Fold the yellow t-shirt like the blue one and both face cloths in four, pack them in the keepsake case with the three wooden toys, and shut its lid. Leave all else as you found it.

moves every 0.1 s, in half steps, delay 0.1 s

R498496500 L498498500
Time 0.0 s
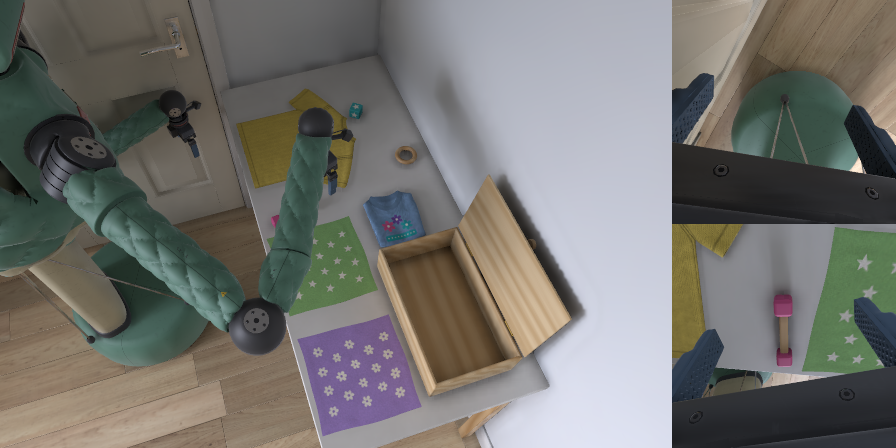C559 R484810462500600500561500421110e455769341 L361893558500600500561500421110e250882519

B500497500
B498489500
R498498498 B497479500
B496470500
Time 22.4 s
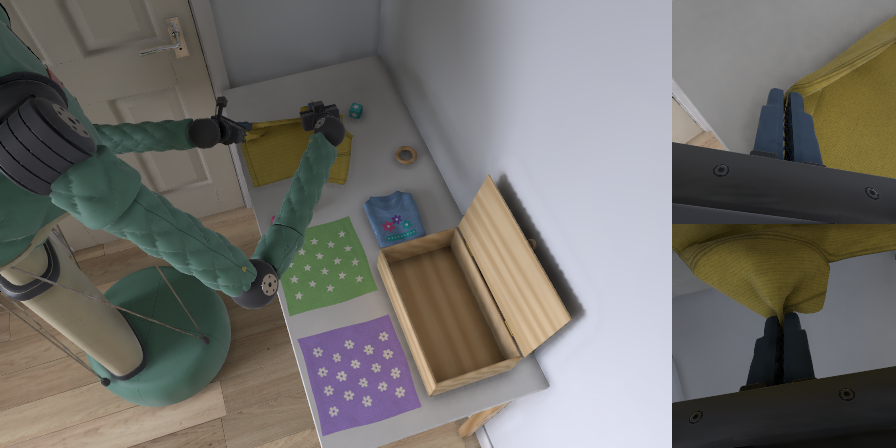C559 R477822541474544586404501470003e447794376 L427833530543562566585497447004e279814503

R494496510 L495498507 B499496500
R494496510 L494498512 B498495500
R493496514 L493498514 B497494500
R491496516 L493496514 B497492500
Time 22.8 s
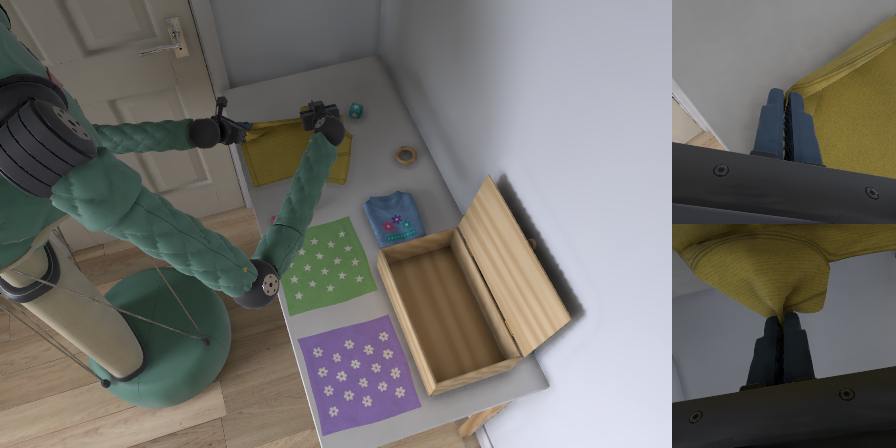C559 R477822541474544586404500470003e447794376 L427833530543562566585497447004e279813502

R492496518500500500500 L492496518 B497491500
R494498518 L492498520e501496522 B497490500
R492498520 L491498523 B496489500
R491498523e493506532 L491498525 B496488500
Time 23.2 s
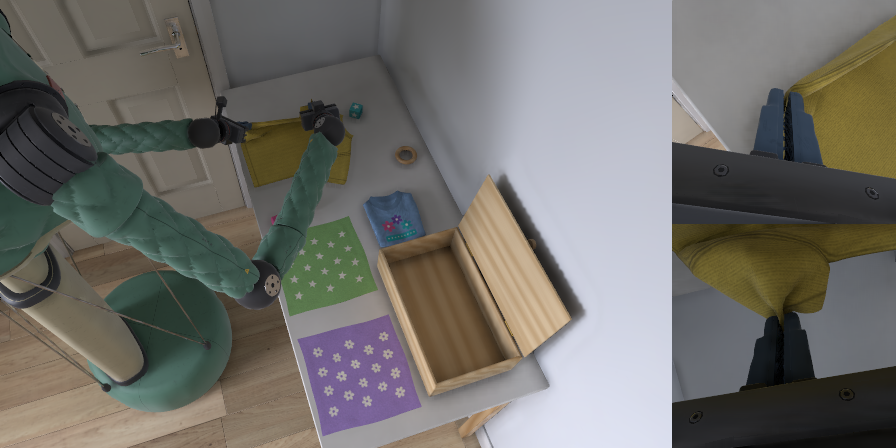C559 R477822541473544586405500470003e448795375 L427833530543562566585497447004e278813501

R489496525 L491496525 B496488500
R490496527 L490498527 B495487499
R490496527 L488498527 B494486499
R490496527 L488496527 B495485500
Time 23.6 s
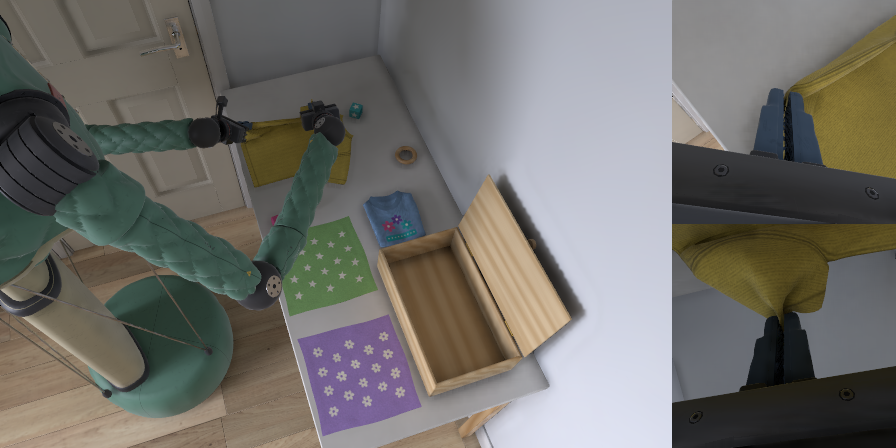C559 R477822541473544586404500470003e449796375 L427833530543562566585497447004e278812499

R488496529 L490496529 B495485500
R489498531 L490498531 B494485500
R488498529 L488498529e495492526 B494485500
R488496529 L486496530e496492528 B495484500
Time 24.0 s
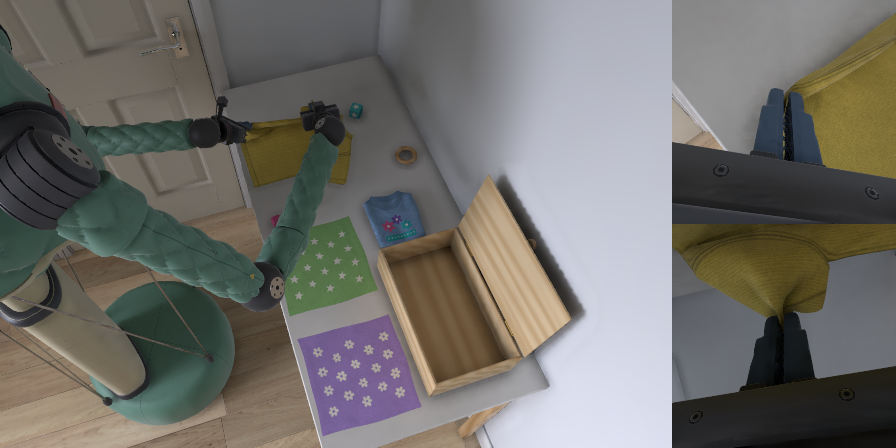C559 R477822541474544586404500470003e450796374 L427833530543562566585497447004e278810496

R489496531 L489496531e497494525 B494484500
R490496529 L490498531e497494521 B494484500
R488496529 L489498531e497492521 B494484500
R488496529 L488498529e497492521 B495485500
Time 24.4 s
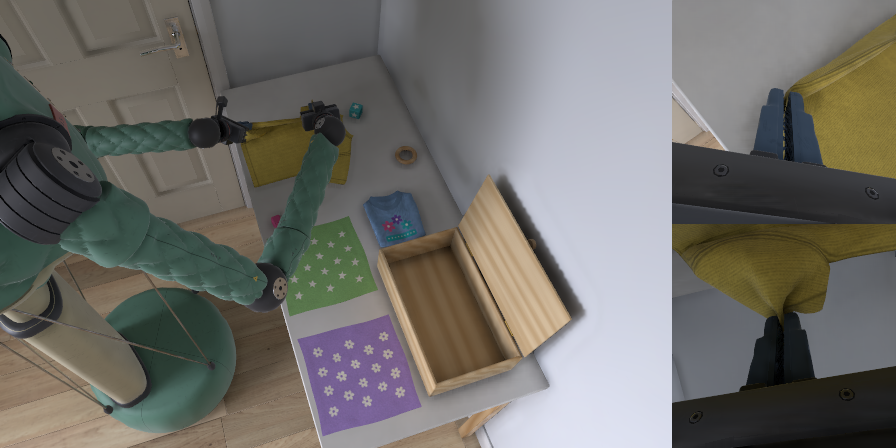C559 R477822541474544586404500470003e452796374 L427833530543562566585497447004e278809494

R488496529 L488498529 B495485500
R490496527 L490498527 B495485500
R490498527 L492498526 B494486500
R491498523 L491496523 B495487500
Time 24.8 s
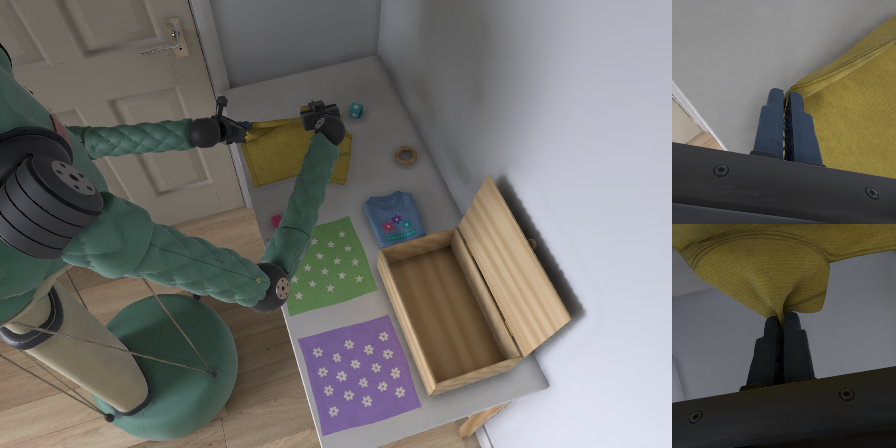C559 R478822541474544586404500470003e454795373 L427833530543562566585497447004e278807491

R491496523 L489496523 B496487500
R493496522 L493498522 B496488500
R494496520 L494498520 B496490500
R494496518 L494496518 B496490500
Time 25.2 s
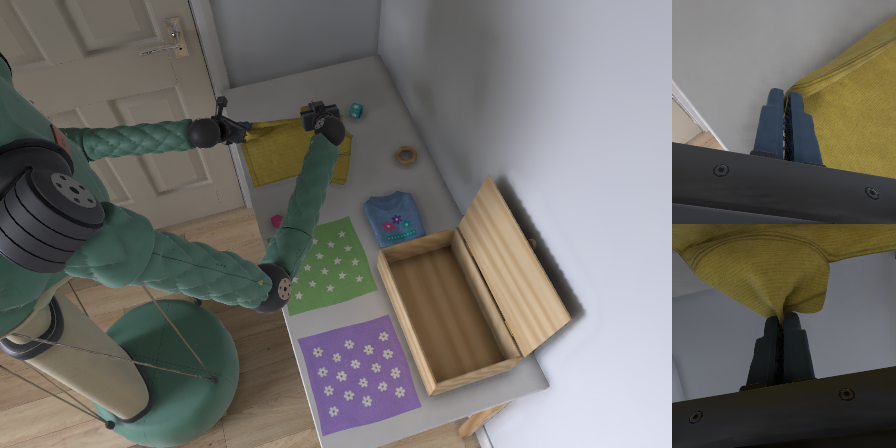C559 R478822541474544586404500470003e455795373 L427833530543562566585497447004e278806488

R493496514 L493496514e502494518 B497491500
R494496512 L494496512 B497492500
R496496511 L494498512 B497493500
R495496507 L496498509 B498495500
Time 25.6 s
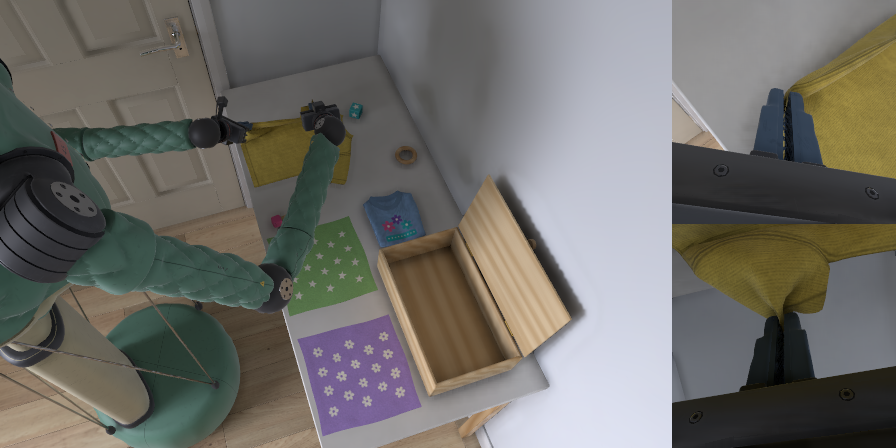C559 R478822541474544586404500471003e456794372 L428833530543562566585497447004e278804487

R495496505 L497496507 B499496500
R497498505 L499496504 B499497499
L498498500
hold
